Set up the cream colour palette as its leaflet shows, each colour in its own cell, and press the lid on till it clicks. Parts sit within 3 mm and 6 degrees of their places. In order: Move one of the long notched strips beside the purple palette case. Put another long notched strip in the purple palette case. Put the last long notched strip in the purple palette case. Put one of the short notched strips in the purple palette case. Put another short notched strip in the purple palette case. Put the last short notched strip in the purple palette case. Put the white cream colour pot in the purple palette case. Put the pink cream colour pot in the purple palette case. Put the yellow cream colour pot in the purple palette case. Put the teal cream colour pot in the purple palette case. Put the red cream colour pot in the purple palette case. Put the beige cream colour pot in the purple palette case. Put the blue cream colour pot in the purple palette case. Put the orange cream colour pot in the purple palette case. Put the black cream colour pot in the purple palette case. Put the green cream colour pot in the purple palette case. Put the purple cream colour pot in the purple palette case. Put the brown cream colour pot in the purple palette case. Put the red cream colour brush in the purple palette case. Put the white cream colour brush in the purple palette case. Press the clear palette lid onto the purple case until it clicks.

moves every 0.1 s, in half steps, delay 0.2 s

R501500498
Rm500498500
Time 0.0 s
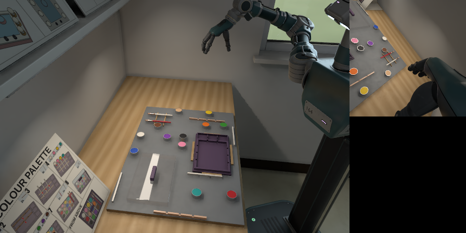C535 R553614548500600500403500475096t515488623i521606624m504606625r487607622l472604602e653592565

Ri498500500m500481499r500489501l500498501
R499498497i496500500m500456485r500458494l502476507
Ri495500500m502444462r502436467l506446496
Rm502458456r503448447l507438468
Ri498500500m502481468r502475456l504462454
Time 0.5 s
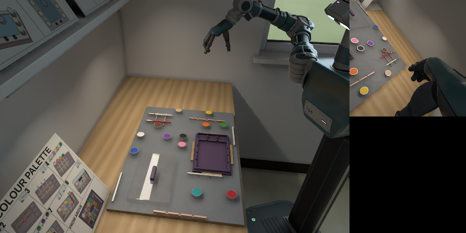C535 R553614548500600500403500476081t515488623i517606624m504562610r488564614l474578609e653592565

Rr501496479l502488462
Rm500499494l500500484
Rm500500495r500501495l501500495
Rl500500498 B501503497
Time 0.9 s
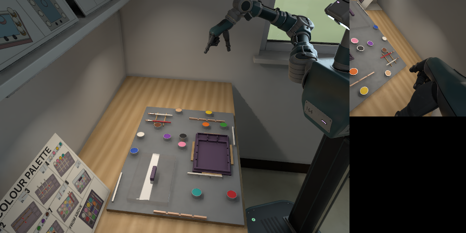C535 R553614548500600500403500476072t515488623i516605624m506543578r490539571l479539562e653592565

Rr500500498 B503512490
Rr500500499 B505525480
B508538470
Rr500501499 B511548461
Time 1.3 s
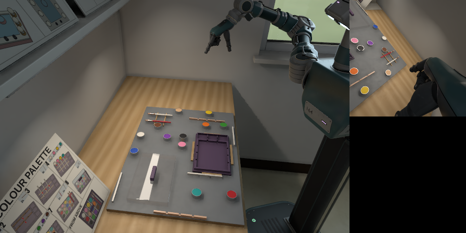C535 R556614547500600500402500478072t515488623i516605624m506543574r490539567l478539560e656592560

B514556454
B515561450
B516564447
B516564446
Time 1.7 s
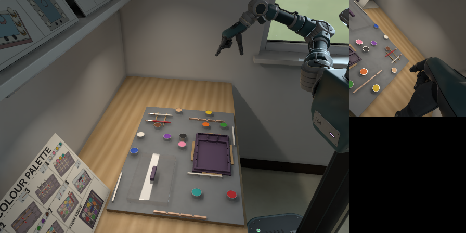C535 R569614535500600500400500491072t515488623i516605624m506543574r490540566l478539560e670592536

B516563448
B514558452
B513551458
B510542465
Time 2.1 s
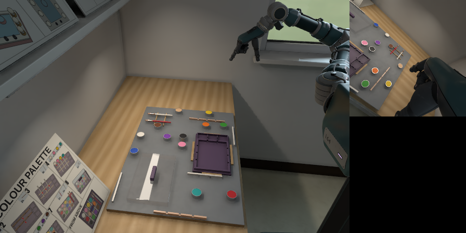C535 R583614519500600500400500506072t515488623i516605624m506543574r490540566l478539560e683593506

B507532474
B504520483
hold
hold
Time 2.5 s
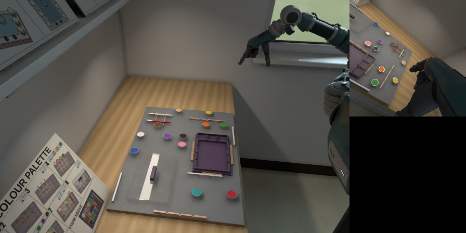C535 R589614510500600500401500514072t515488623i516605624m506543574r490540566l478539560e687593488

hold
hold
hold
hold
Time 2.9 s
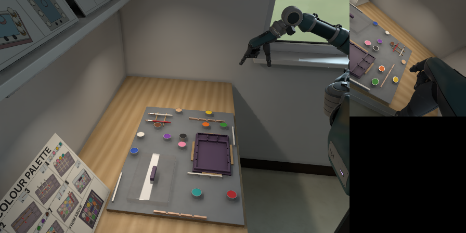C535 R589614511500600500401500514072t515488623i516605624m506543574r490540566l478539560e688593488

hold
hold
hold
R497500496
R490502497502498501500
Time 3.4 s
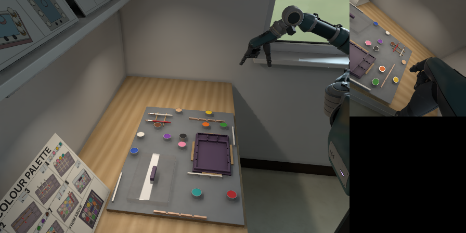C535 R589614511500600500401500514072t515488623i516605624m506543574r490540566l478539560e688592488

R481504497505494503500
R473508495507492504500
R463512492508490506500e485498510
R455516492510488507500e482498513
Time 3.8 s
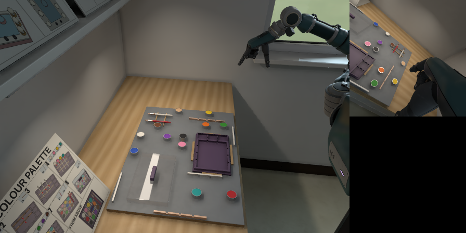C535 R586615511498600503401498511072t515488623i516605624m506543574r490540566l478539560e686593490

R447518488511486508500e478500516
R439520484514484512500e475502518
R432522480515480515500e472502519
R426524473517476516500e468504522
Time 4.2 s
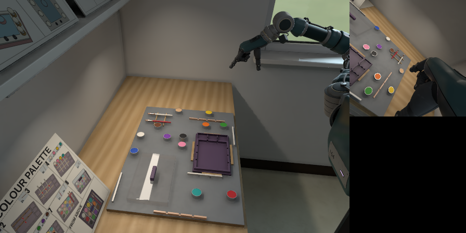C535 R575619509492599510400492500072t515488623i516605624m506543574r490540566l478539560e681592493

R424528465518474518500e464506522
R418528455517472523500e461508523
R416530445517468524500e456512524
R413528434517464527500e449512525
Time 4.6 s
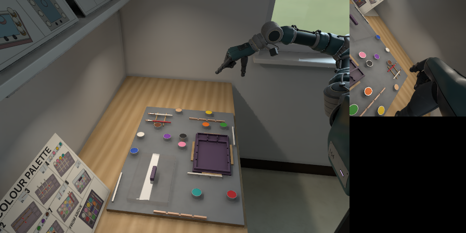C535 R558624503477595519404481480072t515488623i516605624m506543574r490540566l478539560e673593498

R415526421520462531500
R417524409520460535500
R418516398519458542500
R422508387521454547500
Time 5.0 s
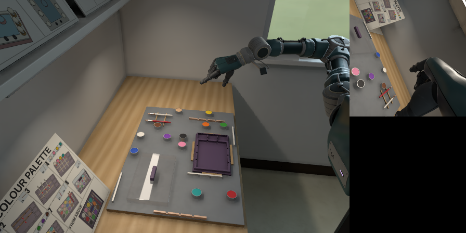C535 R539630488452585522419467452072t515488623i516605624m506543574r490540566l478539560e662597503

R427496376523450555500
R434480368526450563500
R444468369528452567500
R459460372530454568500
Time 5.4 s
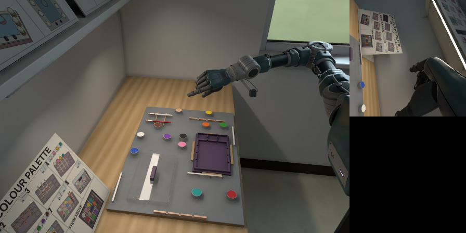C535 R522628464419557512456454423072t515488623i516605624m506543574r490540566l478539560e646605507

R473456380531456566500
R485456382533458567500
R498460379535458566500
R507468379535458566500
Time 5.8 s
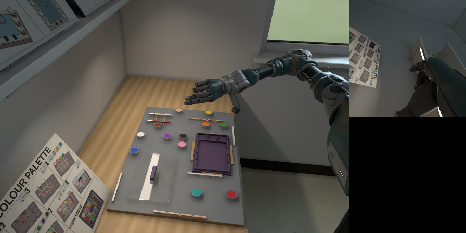C535 R514618438401513490505465407072t515488623i516605624m506543574r490540566l478539560e629613508

R519476377537454567500
R531488376537452567500
R543502376538450565500
R552516378540450566500
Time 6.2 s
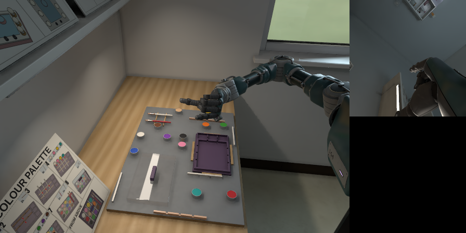C535 R517612411414474457544502410072t515488623i516605624m506543574r490540566l478539560e612618504

R559530387541448564500
R562546395544446563500
R563560406544446562500e423494457
R558572420545446560500e428498456
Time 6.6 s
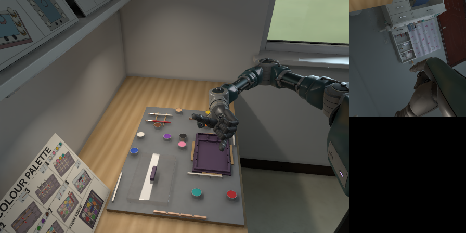C535 R530617386453461421561550439072t515488623i516605624m506543574r490540566l478539560e595618497

R551582437548446559500e430490452
R544588451550446556500e432484449
R533590463551448554500e436480446
R519590476551450554500e439480443
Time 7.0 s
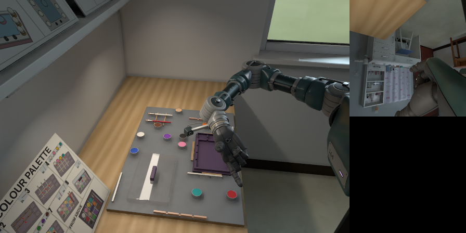C535 R543635371503482402547587485072t515488623i516606624m506543574r490540566l478539560e580616487

R506588489552454552500e446478444
R492582498553456550500e450476444
R481572506552458548500e455474445
R471560512550462547500
